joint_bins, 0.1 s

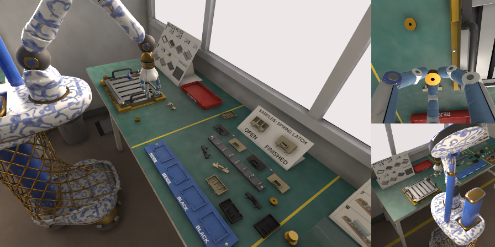R joints 11 31 -10 110 7 40 -78, 475 -141 99, 0 -1 -100, 59 81 -1, 20, tips 0 -18 146, 15 8 146, -16 9 146. Torso joints 593. Base. Camera 148 -963 677, 42 63 -66, 85 -52 6

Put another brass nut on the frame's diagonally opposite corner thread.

126 135 138 115 120 134 108 10 128 128 128 128 128 128 128 128 128 128 128 128 128
